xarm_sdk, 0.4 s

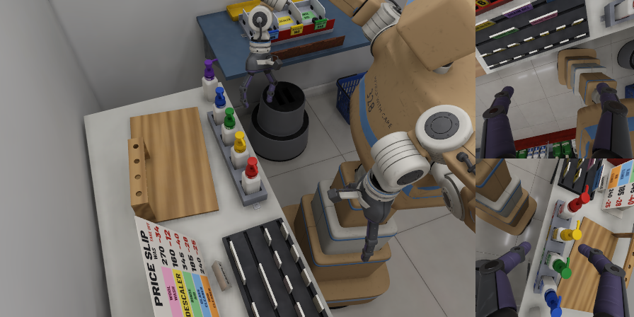R 398 -161 1118, 4 45 -89, 85 45 27, 74, tips 0 -46 146, 0 45 146. L 248 290 1205, 0 0 -100, 0 -100 0, 126, tips 0 75 146, 0 -74 147. Base. Camera 523 564 1876, -5 -56 -83, -100 8 0
right.set_servo_cartesian([398.4, -161.2, 1117.8, 163.4, -21.2, 124.1])
right.set_gripper_position(500)
right.move_thumb(0.0, -45.7, 146.2)
right.move_index(0.0, 45.1, 146.5)
left.set_servo_cartesian([248.0, 289.8, 1205.5, 179.9, 0.0, 0.0])
left.set_gripper_position(850)
left.move_thumb(0.0, 74.6, 146.0)
left.move_index(0.0, -74.0, 146.6)
base.move(0.0, 0.0, 0.0)

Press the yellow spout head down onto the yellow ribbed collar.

finish()
